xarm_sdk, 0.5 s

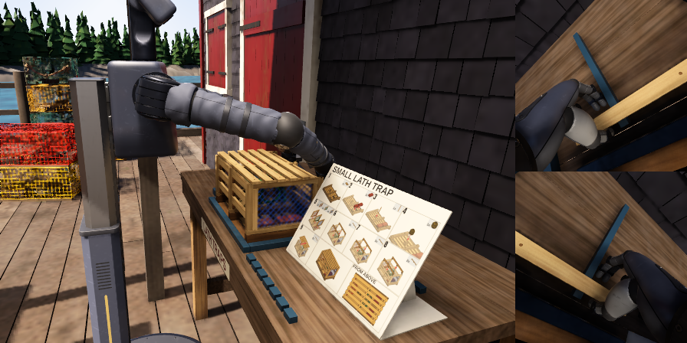R 645 -132 25, -24 -1 -97, 97 3 -24, 40, tips 15 20 124, 24 74 125, 7 74 125, -10 40 66, -21 39 59. L 638 143 25, -24 0 -97, -97 -2 24, 40, tips 15 -19 124, 23 -74 125, 6 -74 126, -10 -40 66, -22 -39 60. Base. Camera -2 -1225 545, 31 91 -27, 95 -32 2
right.set_servo_cartesian([645.4, -131.5, 25.1, -166.1, 0.0, 91.6])
right.set_gripper_position(352)
right.move_thumb(14.7, 19.5, 124.0)
right.move_index(23.6, 74.2, 125.0)
right.move_middle(6.6, 74.3, 125.2)
right.move_ring(-9.7, 40.1, 66.0)
right.move_little(-21.3, 39.3, 59.3)
left.set_servo_cartesian([637.9, 143.4, 24.9, 166.2, 0.1, -88.7])
left.set_gripper_position(357)
left.move_thumb(14.9, -19.0, 124.4)
left.move_index(23.4, -74.1, 125.0)
left.move_middle(6.0, -74.4, 125.5)
left.move_ring(-9.7, -39.9, 66.3)
left.move_little(-21.6, -38.8, 59.7)
base.move(0.0, 0.0, 0.0)

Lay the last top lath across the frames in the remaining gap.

right.set_servo_cartesian([681.4, -129.5, 29.7, -176.0, -0.2, 91.6])
right.set_gripper_position(350)
right.move_thumb(14.7, 19.7, 124.0)
right.move_index(24.2, 75.0, 125.0)
right.move_middle(6.8, 74.2, 125.1)
right.move_ring(-9.7, 40.1, 66.1)
right.move_little(-20.8, 39.3, 58.8)
left.set_servo_cartesian([674.3, 144.1, 29.6, 176.1, 0.2, -88.7])
left.set_gripper_position(356)
left.move_thumb(14.8, -19.1, 124.7)
left.move_index(23.9, -74.4, 125.4)
left.move_middle(6.0, -74.6, 125.6)
left.move_ring(-9.7, -40.0, 66.3)
left.move_little(-21.3, -39.2, 59.4)
base.move(0.1, 0.0, 0.0)
